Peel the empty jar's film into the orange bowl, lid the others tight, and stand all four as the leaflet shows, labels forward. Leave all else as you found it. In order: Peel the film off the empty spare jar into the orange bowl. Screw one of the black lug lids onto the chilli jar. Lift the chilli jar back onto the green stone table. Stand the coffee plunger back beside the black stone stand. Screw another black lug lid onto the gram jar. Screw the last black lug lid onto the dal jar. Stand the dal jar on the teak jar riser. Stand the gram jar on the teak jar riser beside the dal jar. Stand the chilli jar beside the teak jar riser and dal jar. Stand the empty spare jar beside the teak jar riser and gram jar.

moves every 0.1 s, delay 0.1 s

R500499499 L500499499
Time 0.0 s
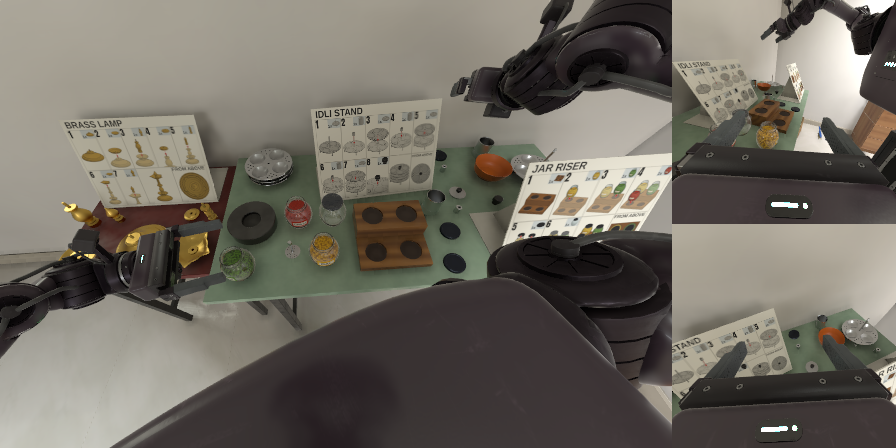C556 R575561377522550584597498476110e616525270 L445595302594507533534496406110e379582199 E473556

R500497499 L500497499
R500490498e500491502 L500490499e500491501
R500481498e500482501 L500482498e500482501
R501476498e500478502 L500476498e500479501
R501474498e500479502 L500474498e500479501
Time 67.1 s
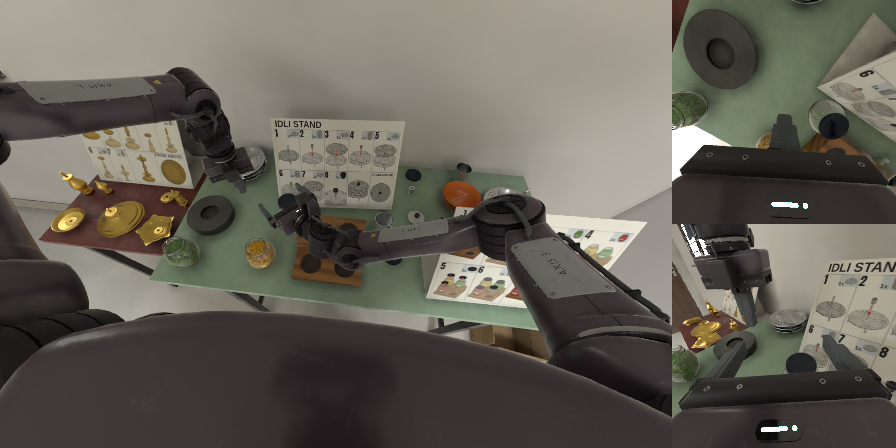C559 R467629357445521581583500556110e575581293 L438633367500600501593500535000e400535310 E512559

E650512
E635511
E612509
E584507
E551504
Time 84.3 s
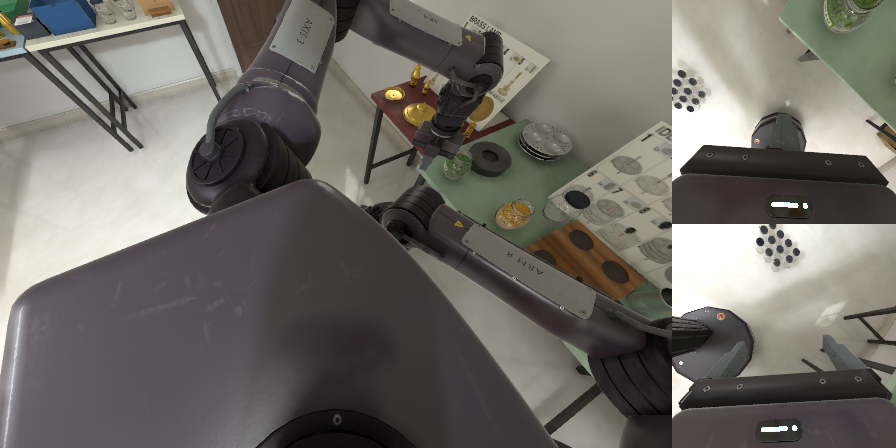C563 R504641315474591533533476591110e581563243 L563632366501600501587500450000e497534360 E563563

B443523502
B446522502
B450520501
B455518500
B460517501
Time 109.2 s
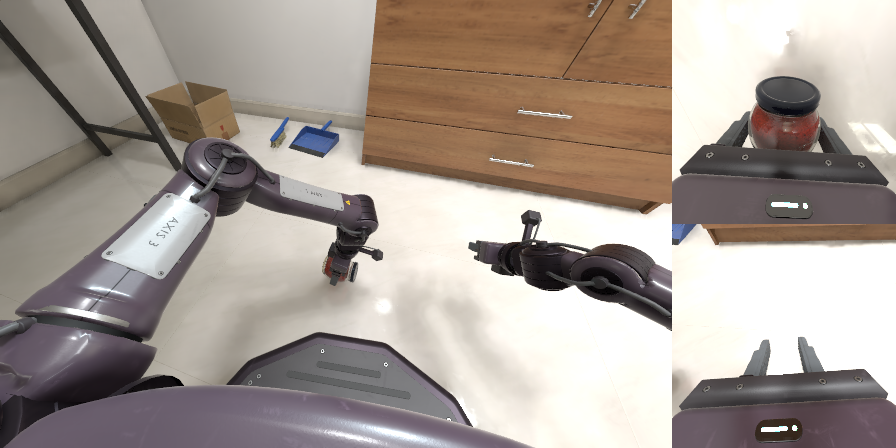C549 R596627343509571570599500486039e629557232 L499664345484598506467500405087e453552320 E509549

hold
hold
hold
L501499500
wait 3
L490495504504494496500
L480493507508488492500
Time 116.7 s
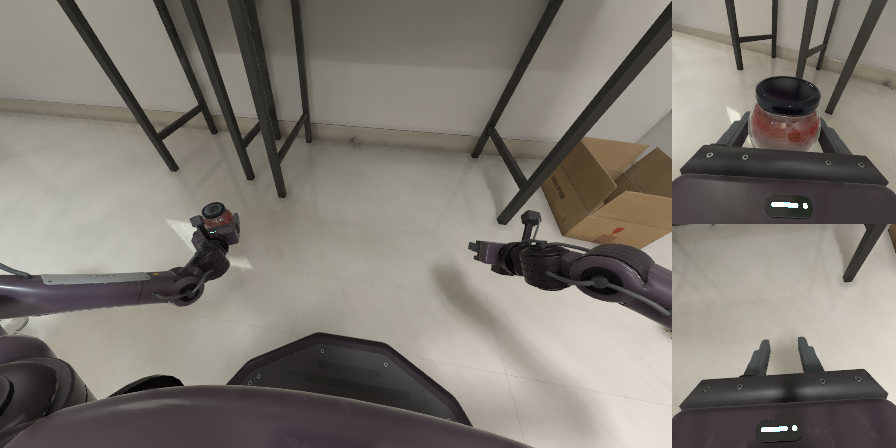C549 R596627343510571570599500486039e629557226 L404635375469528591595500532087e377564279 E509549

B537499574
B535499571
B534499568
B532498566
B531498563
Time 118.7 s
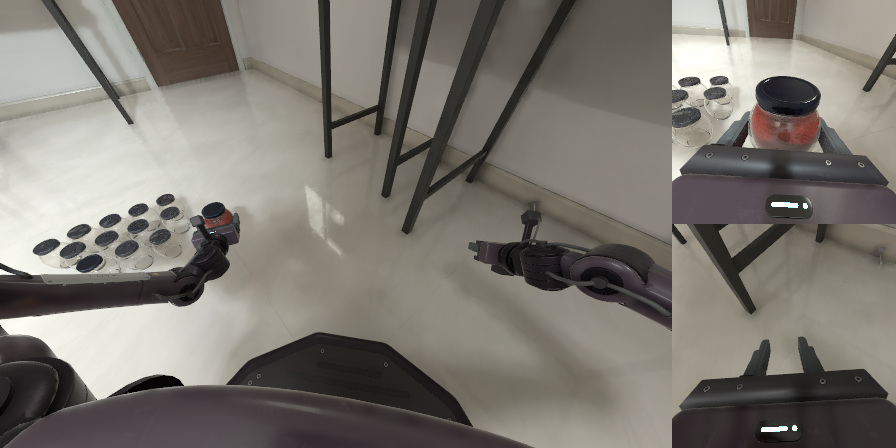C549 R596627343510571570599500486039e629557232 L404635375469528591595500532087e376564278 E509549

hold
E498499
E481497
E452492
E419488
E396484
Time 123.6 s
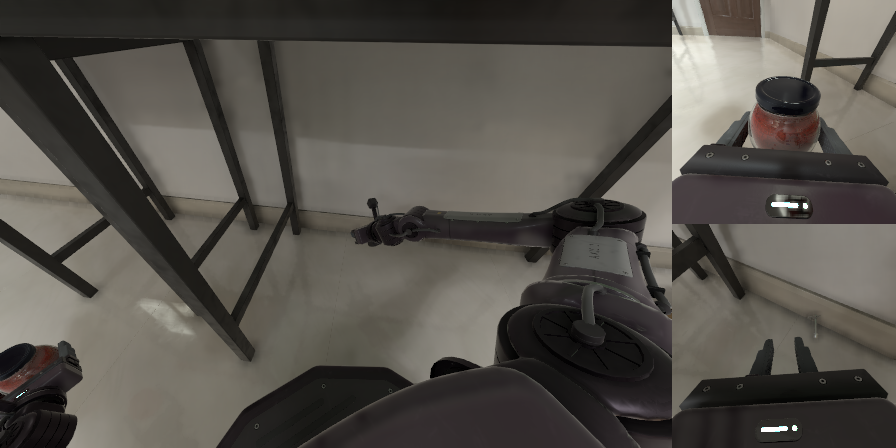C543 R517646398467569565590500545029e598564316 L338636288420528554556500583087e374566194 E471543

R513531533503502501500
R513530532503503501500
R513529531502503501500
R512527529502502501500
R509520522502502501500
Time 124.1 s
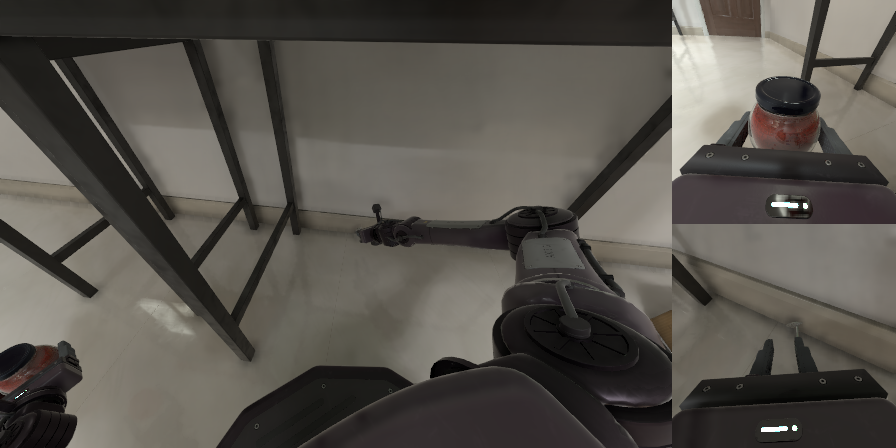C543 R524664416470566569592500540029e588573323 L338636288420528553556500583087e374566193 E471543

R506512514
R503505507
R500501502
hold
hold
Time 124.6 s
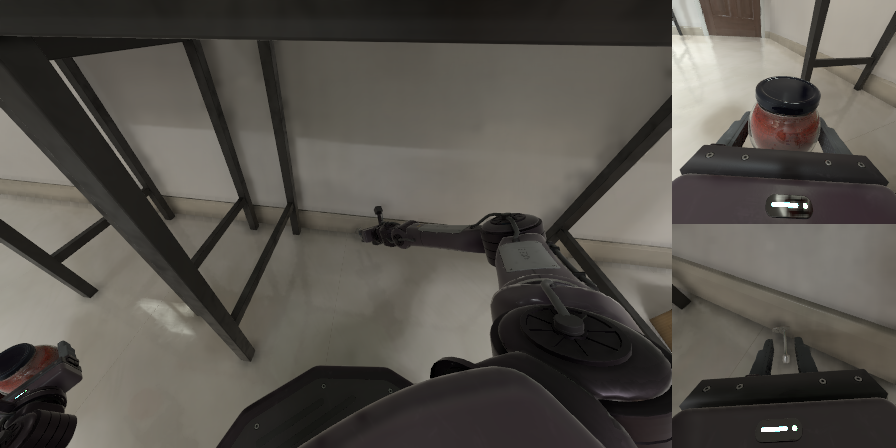C543 R527671423470564571592500539029e581578325 L338636288420528554556500583087e374566193 E471543

hold
hold
R501499501
R501499502
hold
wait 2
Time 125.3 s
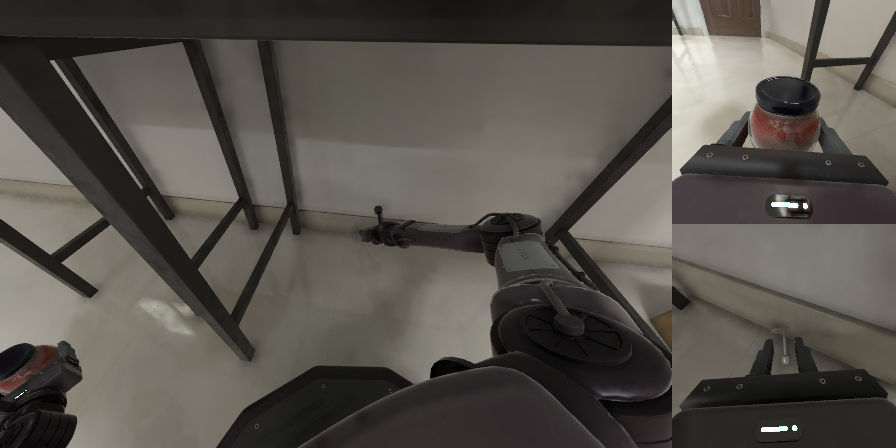C543 R527671424470564571592500539029e581579325 L338636288420528554556500583087e374566193 E471543

R498510505500501500492
R496520510500502500500
R495520508
R498514505500501500500
R499511504
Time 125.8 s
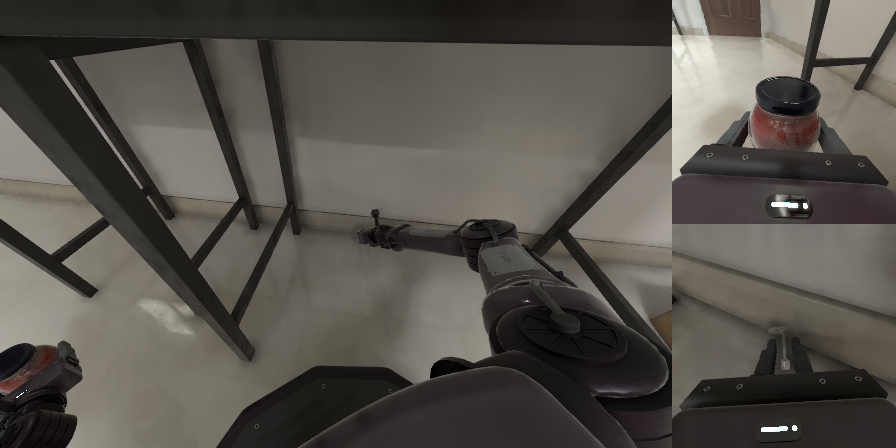C543 R526678427472564571593500537021e574584326 L338636288420528554556500583087e374566193 E471543

R498509503
R499505501
hold
hold
R500499500500500500478
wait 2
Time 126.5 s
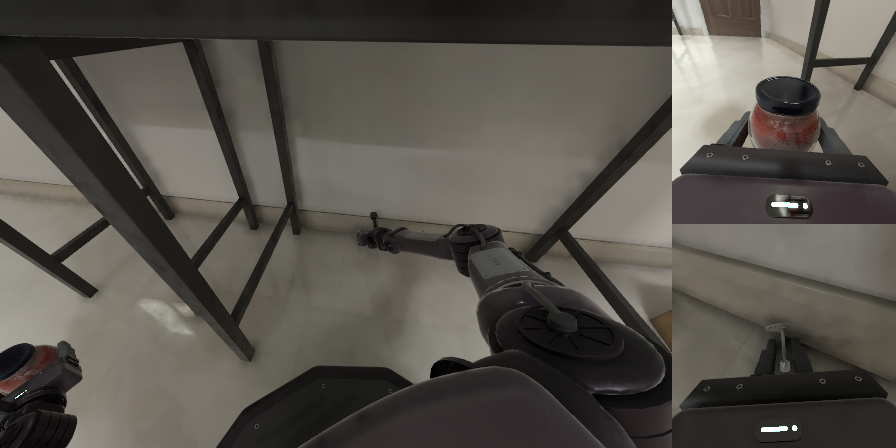C543 R525682428472564571593500537021e570587327 L338636288420528554556500583087e374566193 E471543

hold
hold
hold
hold
hold
R501498499
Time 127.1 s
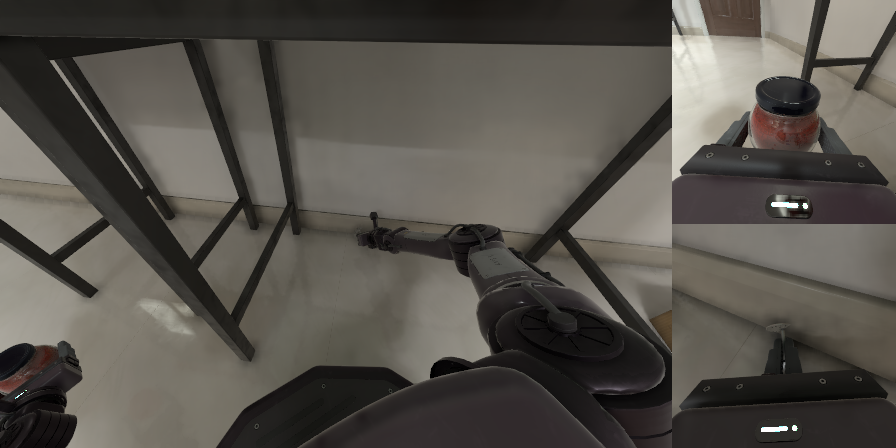C543 R525682428472564571593500537003e570587327 L338636288420528554556500583087e374566193 E471543

R502495495e506493501
R504491490
R505490488
R505490488
R505487487
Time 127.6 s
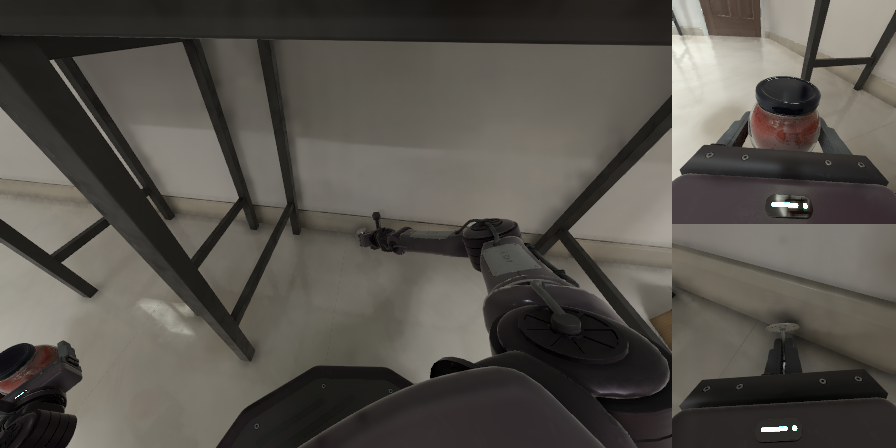C543 R527678424472564571593500537003e575583326 L338636288420528554556500583087e374566193 E471543

R506484485
R506480483
R506477482
R506477484
R505480487
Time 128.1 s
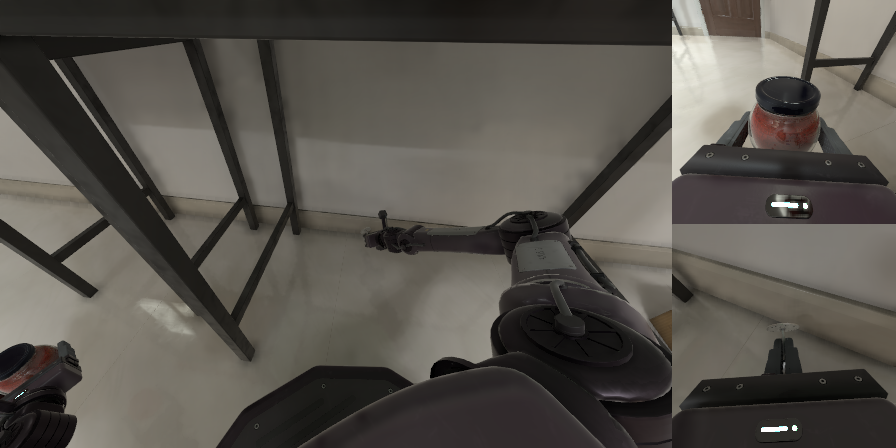C543 R531668415472564571593500537003e588575322 L338636288420528554556500583087e374566193 E471543

R503489492
R501496497
hold
hold
R497495496496510513500
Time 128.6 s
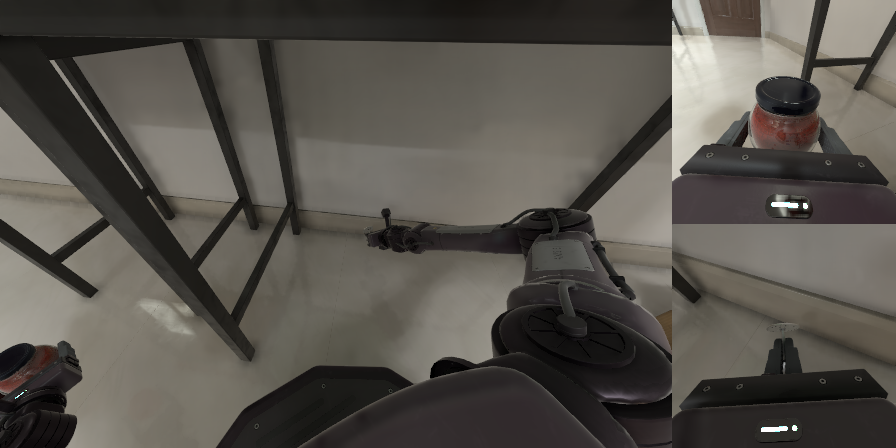C543 R532664412472564571593500537003e593571320 L338636288420528554556500583087e374566193 E471543

R492491490491520525500
R489487484489522529500
R485484481490521530500
R484482479489520530500
R483482478488519530500
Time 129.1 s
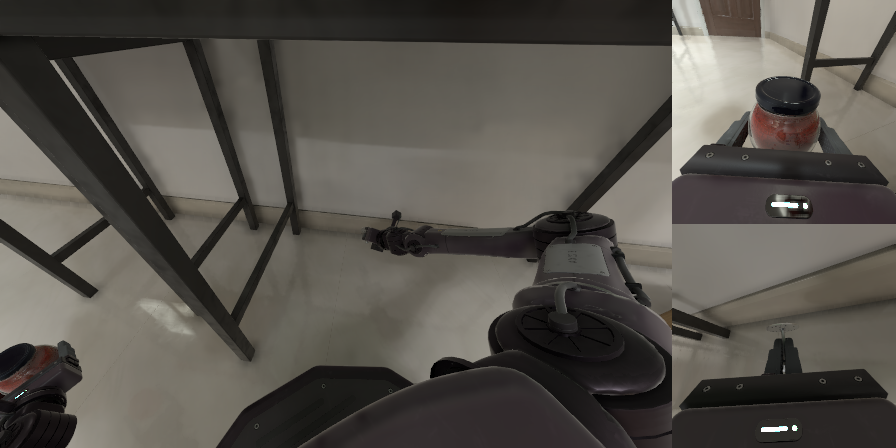C543 R526658404467562571588548499003e597570316 L338636288420528554556500583087e374566193 E471543

R483482478488519530500
R483482478487519529500
R483481478486519529500
R483481478486519529500
R483482478485518530500
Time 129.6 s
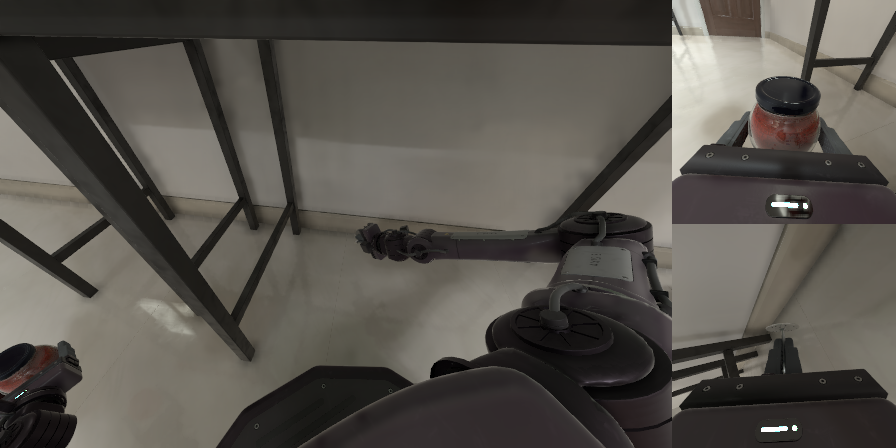C543 R518649393459559570547579460003e602566312 L338636288420528554556500583087e374566193 E471543

R483482478484518530500
R483482477483517529500
R483481478483517528500
R483481478482517528500
R484482478482517528500
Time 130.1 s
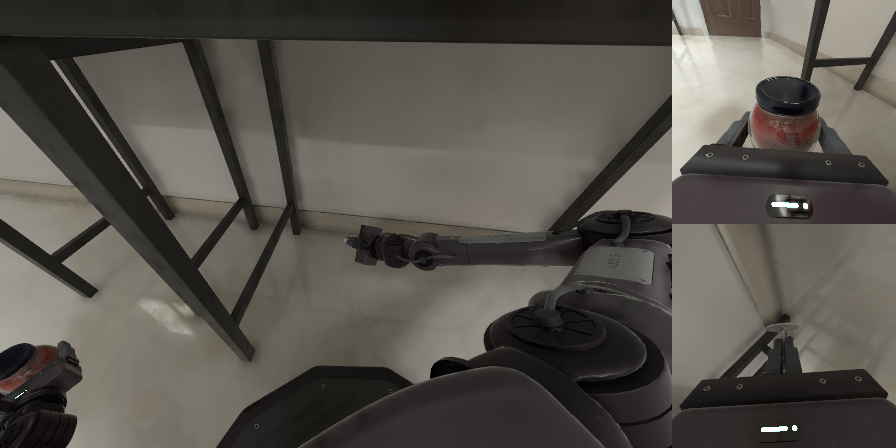C543 R507638379450555567477566428003e605563308 L338636288420528554556500583087e374566194 E471543

R486484481481517528500
R488487484480518528500
R491490489479519527500
R494494493480517525500
R497497496488510516500
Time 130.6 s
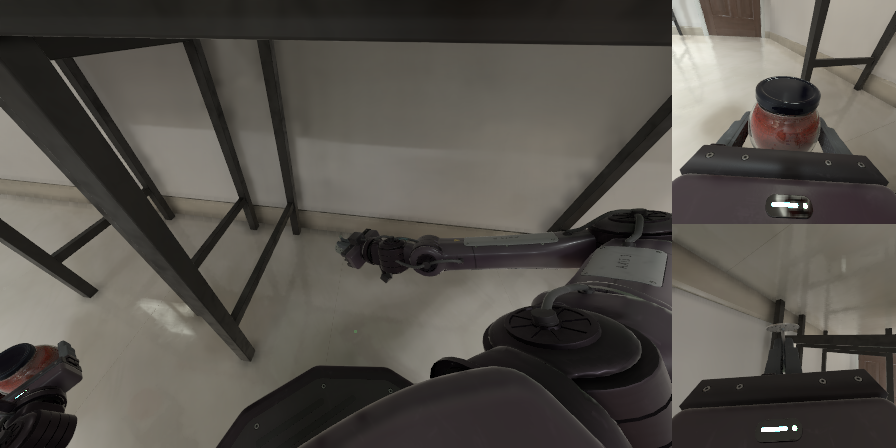C543 R500631371445552565429512430003e607561307 L338636288420528554556500583087e374566194 E471543

hold
R501499500500501501500
hold
hold
hold
B496502500
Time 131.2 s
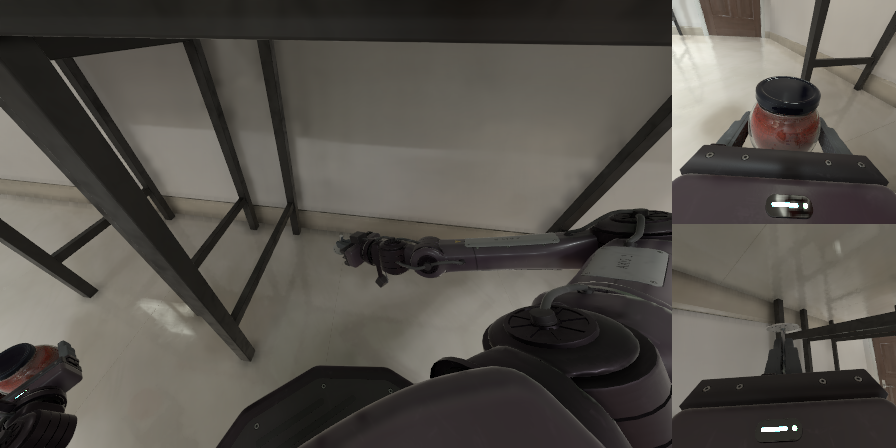C543 R500630370444551565425500434003e607561306 L338636288420528554556500583087e374566194 E471543

B488506500
R500498499500500500500 B479511500
B471515501
B464518501
B457521501
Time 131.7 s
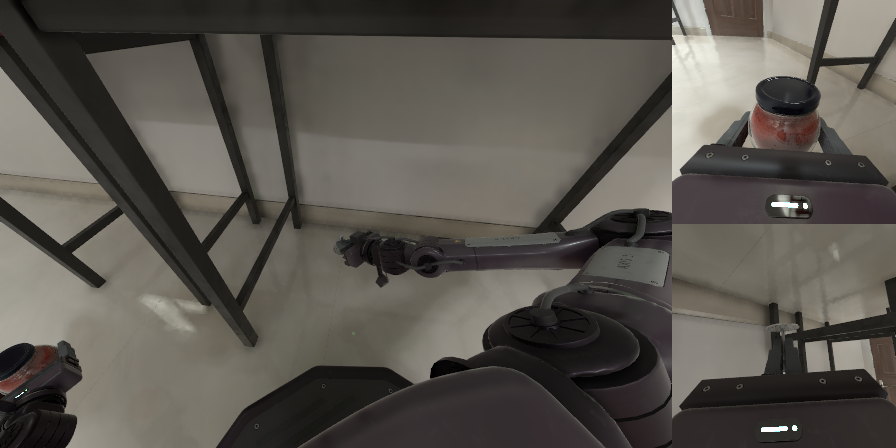C543 R500630370444552564425500434003e607561308 L338636288420528553556500583087e374566196 E471543

B451524500
B447527501
B444529501
B442529501
B441529501
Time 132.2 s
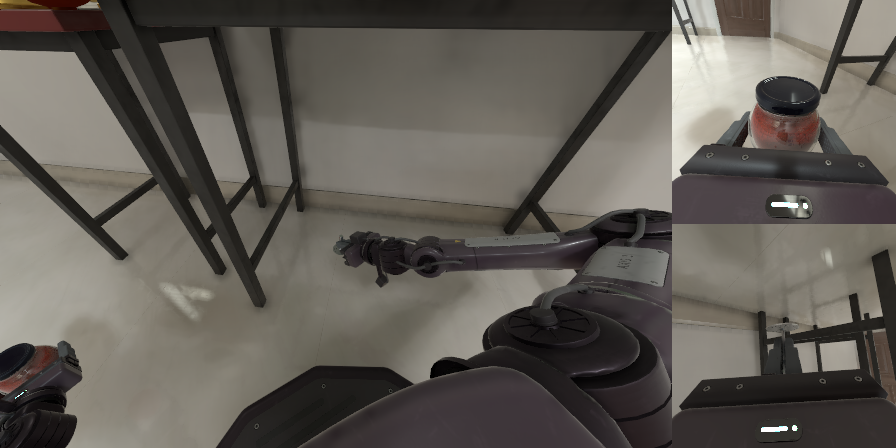C543 R500630370444552564425500434003e607561306 L338636288420528554556500583087e374566193 E471543

B441530501
B442530501
B444528501
B449525500
B454523500
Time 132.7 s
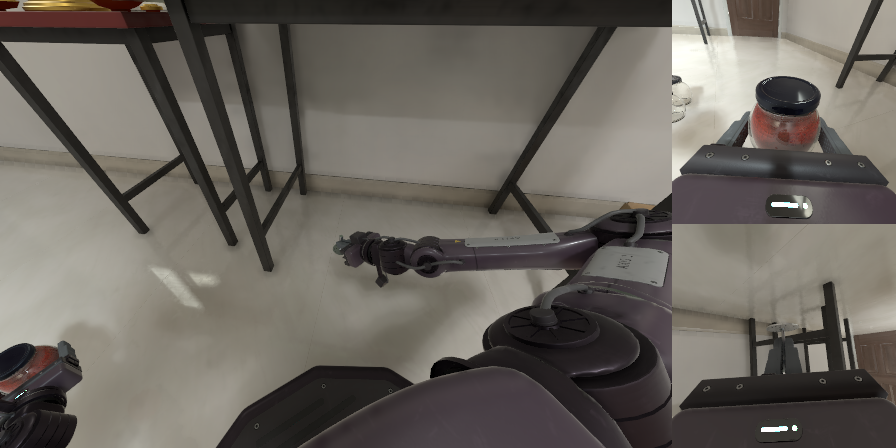C543 R500630370444552564425500434003e607561310 L338636288420528554556500583087e374566197 E471543

B459521501
B466517501
B474513500
B482509500
B490505500
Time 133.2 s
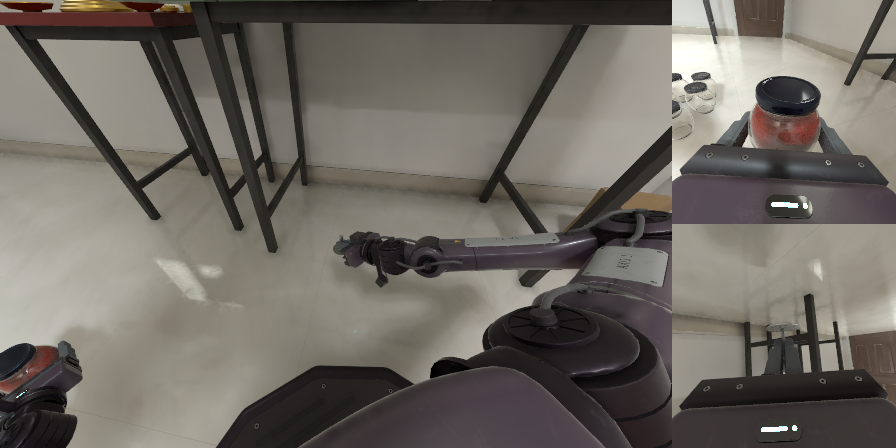C543 R500630370444552565425500434003e607561308 L338636288420528554556500583087e374566195 E471543

hold
hold
hold
hold
hold
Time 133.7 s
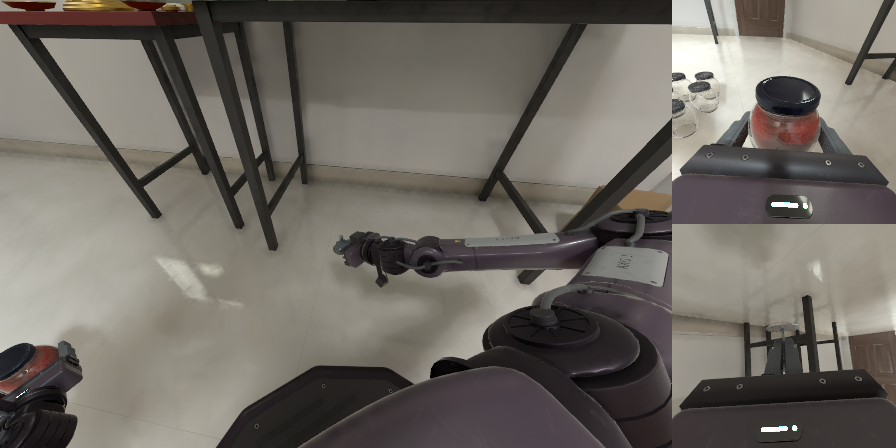C543 R500630370444552564425500434003e607561306 L338636288420528554556500583087e374566194 E471543

R500499500
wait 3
R500497500 L500496500
R500493500e500494500 L500492500e500494500
R501489500e499490501 L500488500e500489501
R501487499e499487501 L501486499e500487501
R500485499e499486501 L501484499e500485501
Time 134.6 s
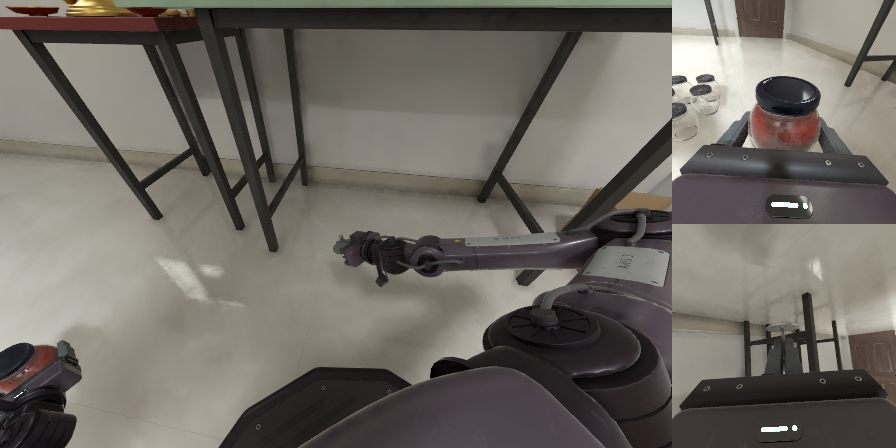C543 R500630370444552564425500434003e607561306 L338636288420528554556500583087e374566193 E471543

R500481500e499483501 L500480500e500482501
R500479500e500481500 L500478500e500480500
R500476500e500479500 L500475500e500479498
R500475499e501478499 L500473500e500478497
R501477500e500480500 L501477500e500480499
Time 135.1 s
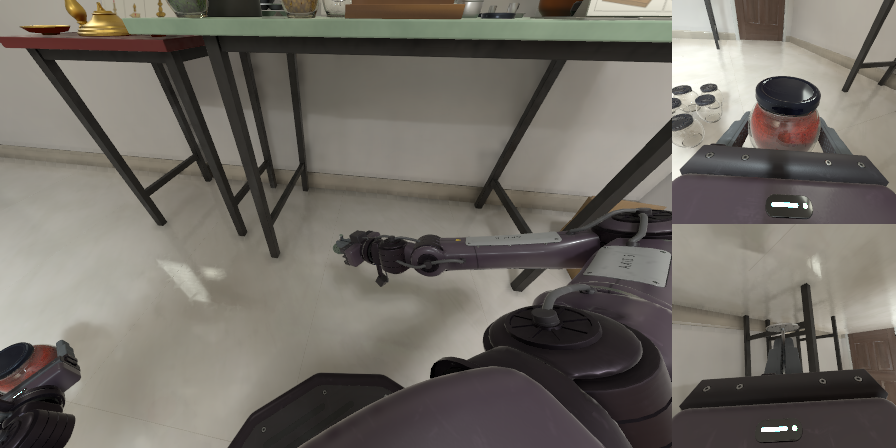C543 R500629370444552564425500434003e607560306 L338635288420528554556500583087e374566193 E471543

R501481500e500483500 L501480500e500482500
R500483500e500484500 L500482500e500484500
R500483499e499484501 L500482500e500484500
R500483500e499484501 L500482499e500483501
R500482500e499484500 L501481500e500482501
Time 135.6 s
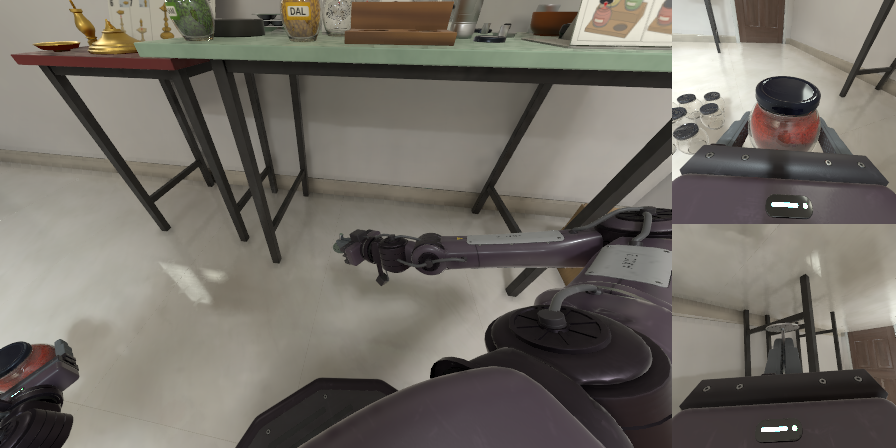C543 R500628370444552564425500434003e607561306 L338634288420528554556500583087e374566192 E471543

R501481499e500482500 L501480500e500482500
R500482500e500483501 L500481499e500483501
R500482500e499483501 L500481499e500482501
R501481499e500482500 L501480500e500481500
R501481500e500483500 L501480500e500483500
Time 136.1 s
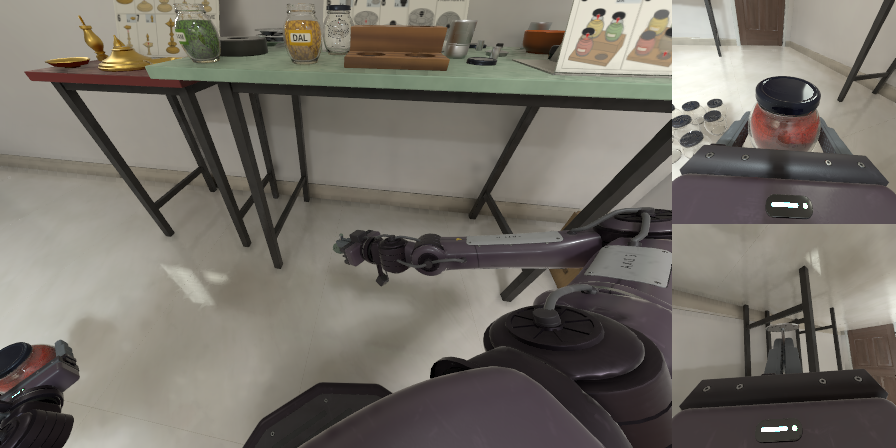C543 R500629370444552564425500434003e607561306 L338635288420528554556500583087e374566192 E471543

R500483500e499485501 L500482500e500484500
R500484500e499485501 L500483500e500484501
R500482500e499484500 L500482500e500483500
R500483499e499484500 L500482499e500483500
R501482499e500483500 L501481499e500483500
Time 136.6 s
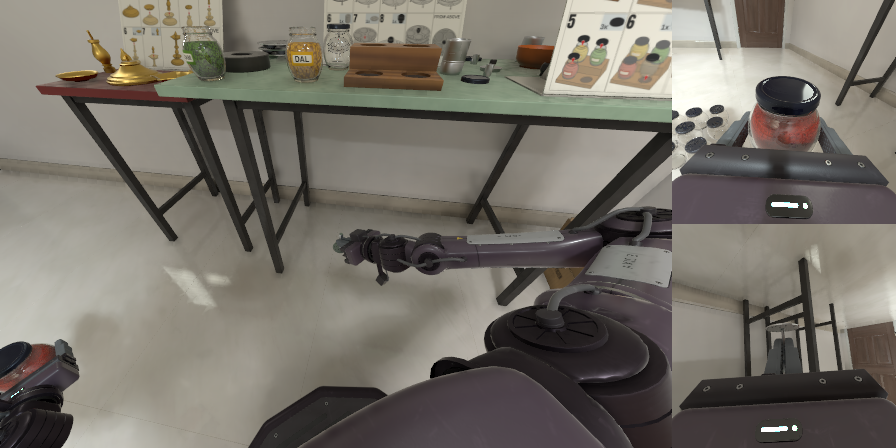C543 R500628370444552564425500434003e607561306 L338634288420528554556500583087e374566192 E471543

R501483500e500484500 L501481500e500483501
R500483500e499484501 L500482500e500483501
R500482499e499483501 L500481500e500483501
R500480500e500482501 L501480499e500482500
R501481500e500483500 L501479499e500482500
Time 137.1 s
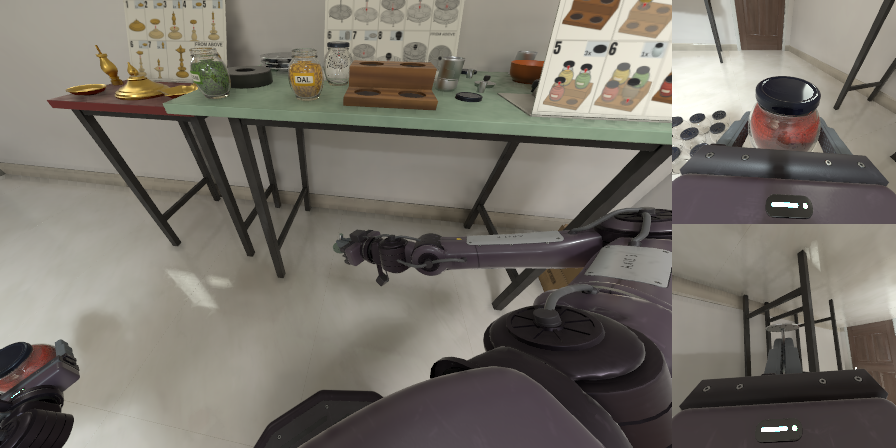C543 R500628370444552564425500434003e607561306 L338635288420528554556500583087e375566192 E471543

R501482500e500484500 L500481500e500483501
R501482499e499483501 L500481500e500483501
R500481500e499482501 L501481499e500482501
R500479500e499481501 L501478499e500480500
R500480499e499481501 L501478500e500480501
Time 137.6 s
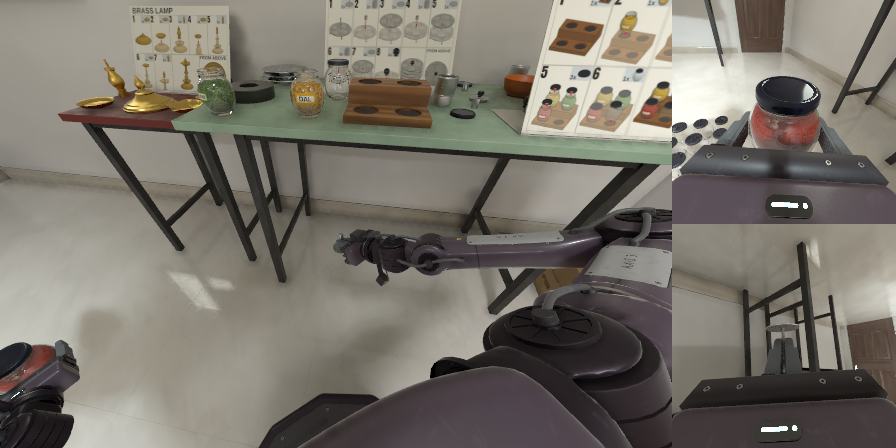C543 R500629370444552564425500434003e607561306 L338635288420528554556500583087e375567192 E471543

R501479499e499481501 L500478500e500480501
R501479500e500481500 L500478500e500480501
R500479500e499481501 L500478500e500480500
R500480499e499481501 L501478499e500480501
R500478500e499480501 L501478499e500479501
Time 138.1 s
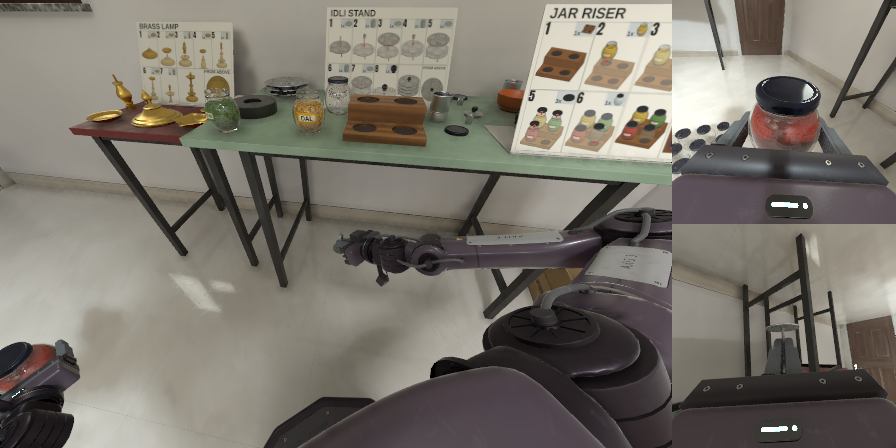C543 R500629370444552564425500434003e607561306 L338635288420528554556500583087e375567192 E471543

R501478499e500478500 L501476500e500478500
R501477500e500479500 L500477500e500478501
R501479499e500480501 L500477499e500479501
R501478499e499480501 L501477499e500479500
R500479500e499481501 L501478499e500480501
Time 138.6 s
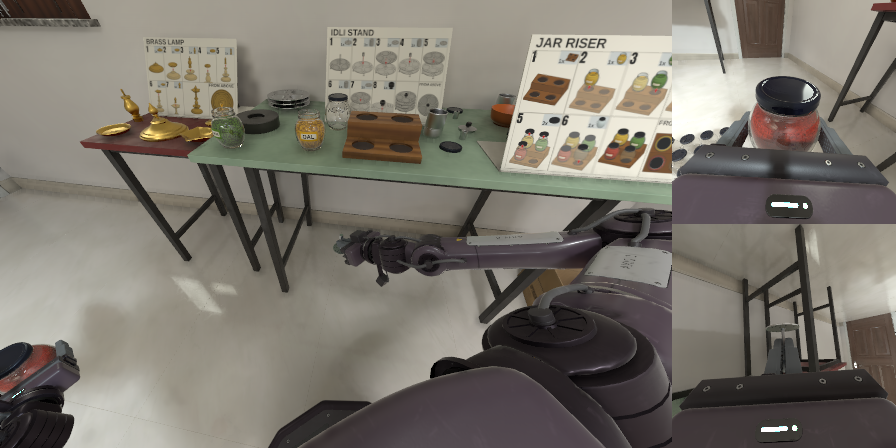C543 R500629370444552564425500434003e607561306 L338635288420528554556500583087e375567192 E471543

R501480499e499481501 L501479500e500480502
R501482499e499481502 L501480500e499480503
R500483500e498483502 L500483499e500482503
R500486500e498487502 L500486499e500486503
R501491499e499491501 L501489499e500490502
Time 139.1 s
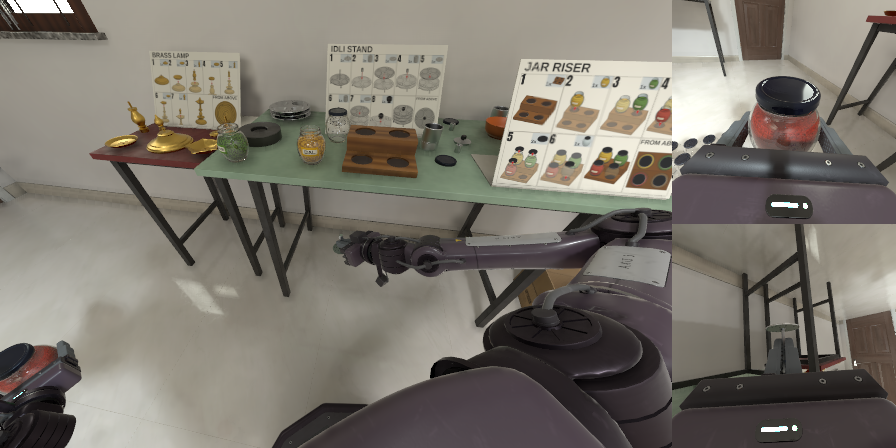C543 R500630370444552564425500434003e607562306 L338636288420528554556500583087e375567193 E471543

R501493500e499495501 L501492500e500494500
Le500498500
hold
hold
R500498499
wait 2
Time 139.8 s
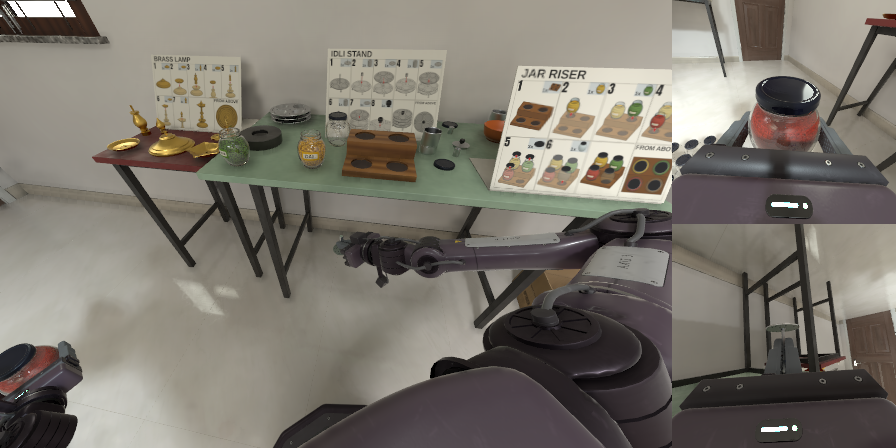C543 R500630370444552564425500434003e607561306 L338636288420528554556500583087e375566193 E471543

R501498500 L501496499
R501495500e499497501 L501494499e500495501
R501491499e499493501 L500490499e500491502
R500488499e499489501 L500487500e500488501
R500485499e499487501 L501484500e500486501
R501481500e500483501 L501480500e500482501
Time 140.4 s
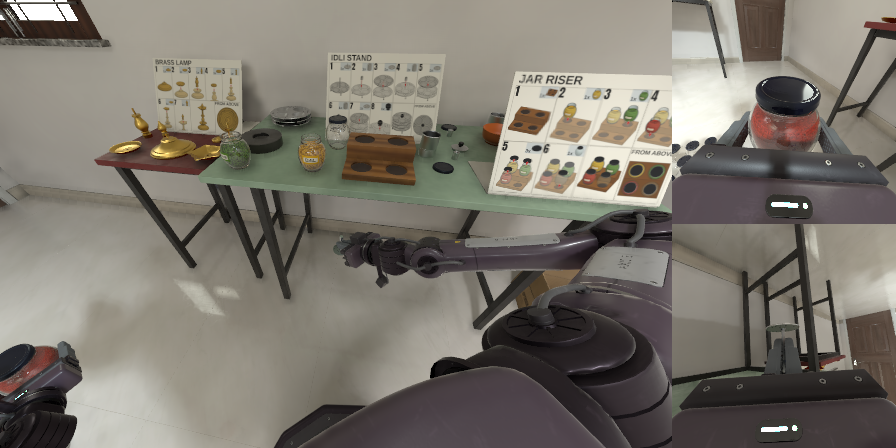C543 R500631370444552564425500434003e607561306 L338637288420528554556500583087e375566193 E471543

R501479499e500480500 L501477499e500479500
R501475499e500478500 L501475499e500478499
R501473499e500478500 L501472499e500477497
R500476500e500480500 L500475499e500479498
R501480499e499482501 L501479499e500481500
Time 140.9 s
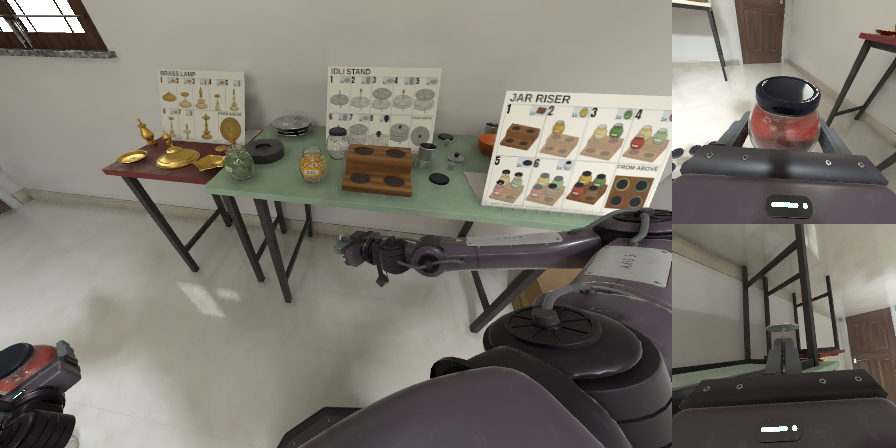C543 R500628370444552565425500434003e607560306 L338635288420528554556500583087e375565192 E471543

R501481500e500482501 L501480500e500482501
R501481500e499483501 L501480500e500482501
R501482499e499484501 L501481499e500482501
R501482499e499484501 L501481499e500483501
R501482499e499483501 L501480500e500482501
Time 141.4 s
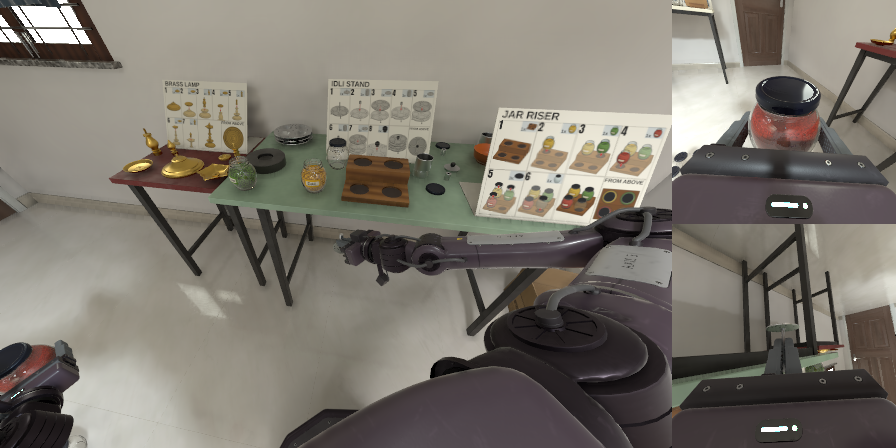C543 R500628370444552564425500434003e607560306 L338634288420528554556500583087e375565192 E471543

R500481499e499483501 L501480499e500482501
R500479499e499482501 L501479499e500481500
R501479499e499482501 L500479499e500481500
R501482500e499483501 L500481500e500482501
R501483500e499484501 L501481500e500482502
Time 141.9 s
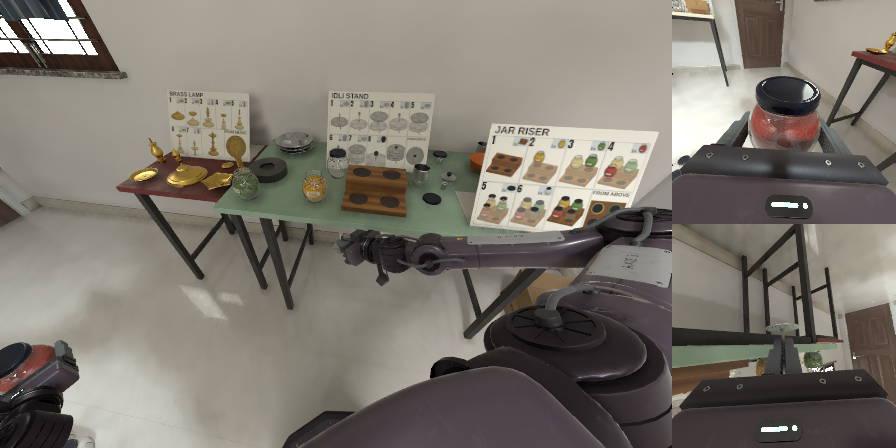C543 R500628370444552565425500434003e608560306 L338634288420528554556500583087e375565192 E471543

R501481499e499483501 L501480500e500481501
R501480499e499482501 L501479499e500482500
R501480499e499482501 L501479498e500481500
R501480499e499483501 L501479499e500481501
R501482499e499484501 L501481500e500482502
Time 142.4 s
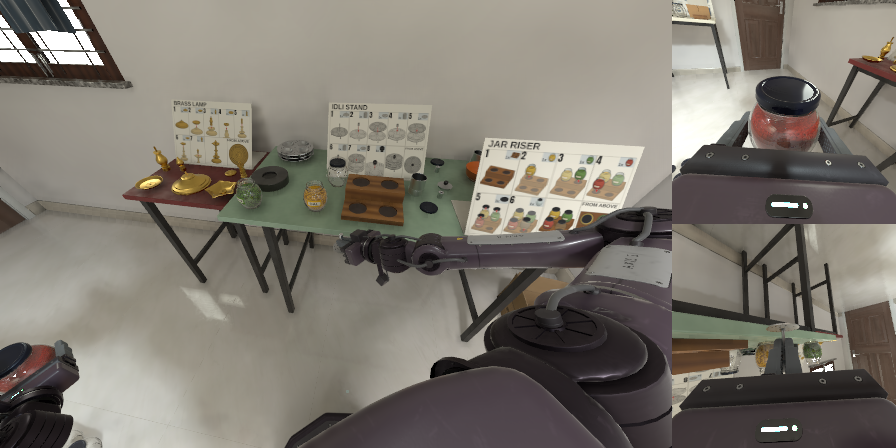C543 R500628370444552564425500434003e608560306 L338634288420528554556500583087e375565192 E471543

R501482500e499484501 L501481499e500483502
R500480500e499482501 L501479499e500481500
R500480499e499481501 L501478499e500480501
R501478499e499480501 L501478499e500479501
R501479499e499480501 L501477500e500479501
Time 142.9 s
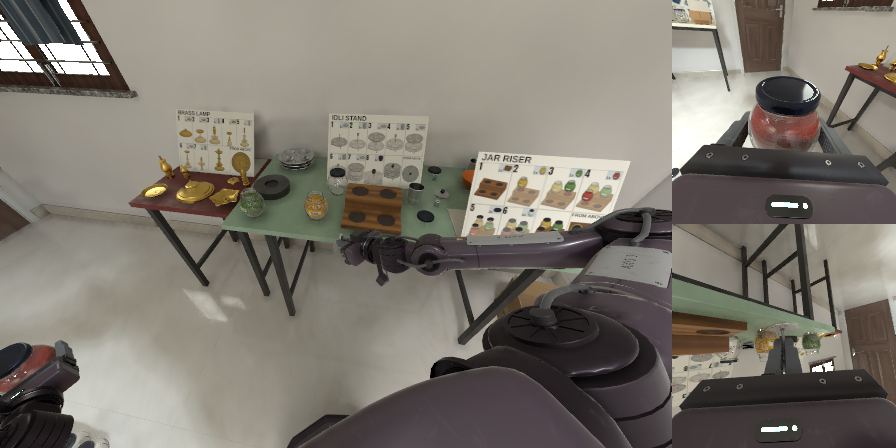C543 R500629370444552564425500434003e607560306 L338635288420528554556500583087e375566192 E471543

R501476499e499479501 L501476500e500478500
R501478499e500480501 L501477499e500479500
R501481499e499483501 L501479499e500481501
R501482499e499484501 L501481499e500482502
R501480500e499482501 L501479499e500481501
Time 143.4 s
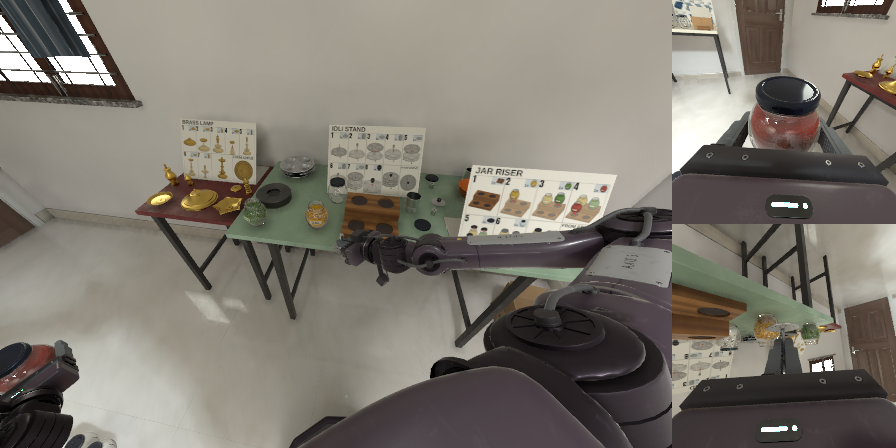C543 R500628370444552564425500434003e608560306 L338634288420528554556500583087e375565192 E471543

R501479500e499481501 L501478499e500480501
R501479499e499481501 L501478499e500479501
R501478499e499480501 L501478499e500479501
R501478499e499480501 L501477500e500479501
R501480499e499481502 L501479499e500480502
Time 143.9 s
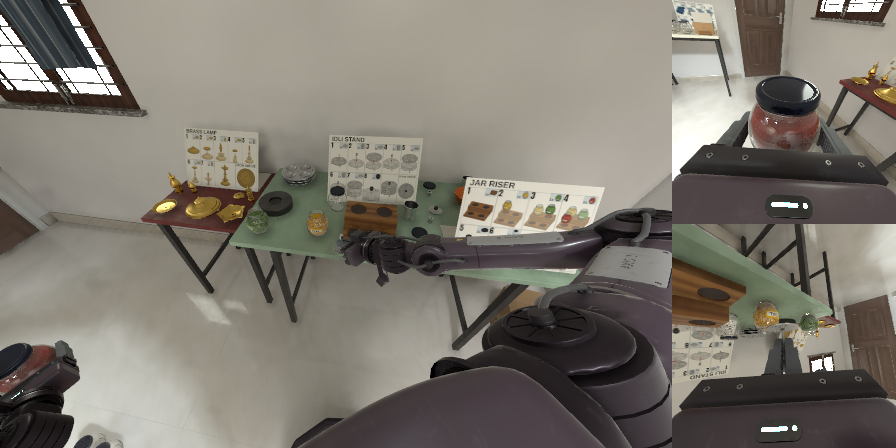C543 R500629370444552564425500434003e608560305 L338635288420528554556500583087e375566192 E471543

R501483499e498483502 L501482499e499481504
R501486499e498486502 L501485499e499484504
R500489500e498490502 L501488500e500489502
R501493499e499495501 L501492499e500494502
Re499499501
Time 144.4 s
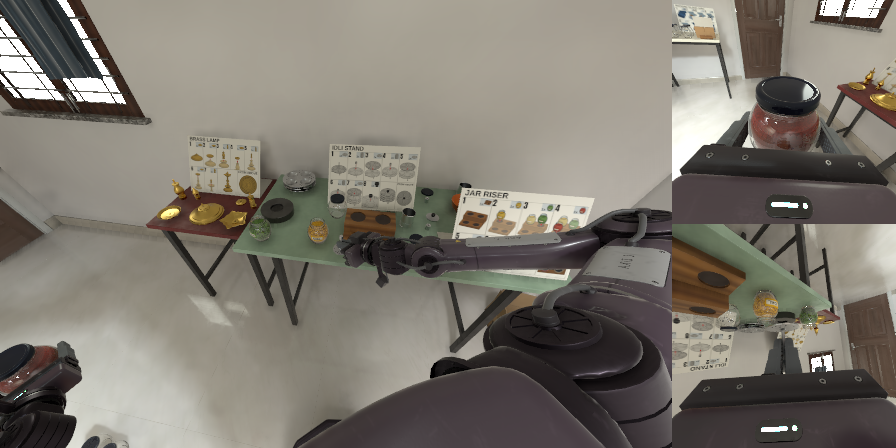C543 R500630370444552564425500434003e607561306 L338636288420528554556500583087e375566193 E471543

R501498499 L501497499
hold
R501499499
hold
E502500
E517506
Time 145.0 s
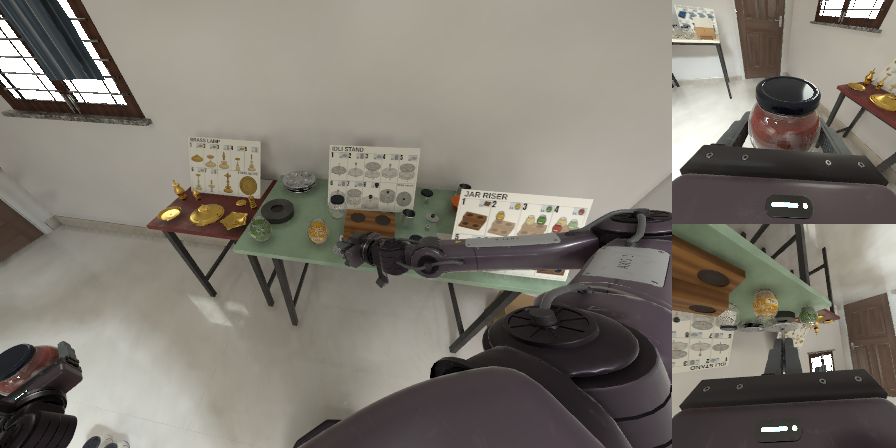C543 R500630370444552564425500434003e607561306 L338636288420528554556500583087e375566193 E471543

E544515
E573524
E588529
E581527
E555518
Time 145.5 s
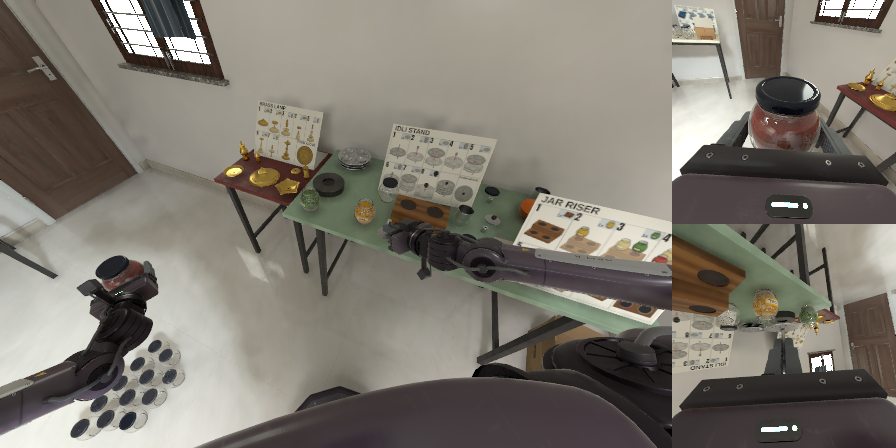C549 R542629364466552578408500460003e624559270 L362635335440528575578500562087e368564234 E489549

hold
hold
hold
hold
hold
hold
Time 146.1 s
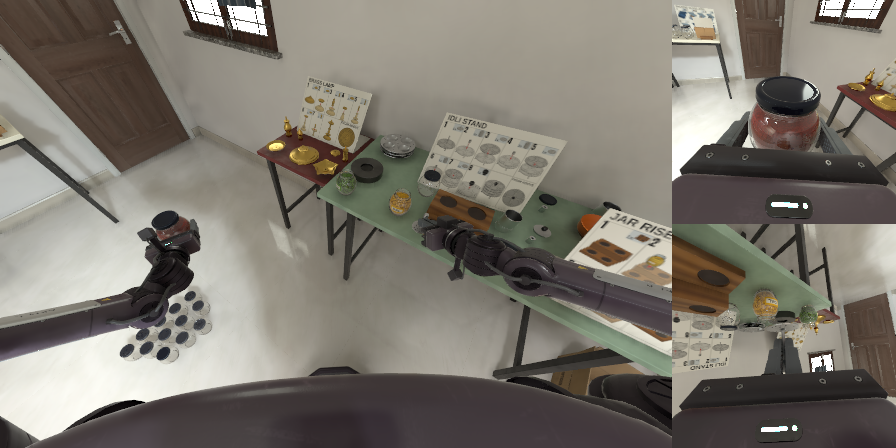C552 R560628357477552583404500474003e628558253 L378634354452528583586500550087e370564253 E497551

L514498498500503500500
L530497497500506500500
L544496496500509500500
L553496496501511500500
L556496496501511501500
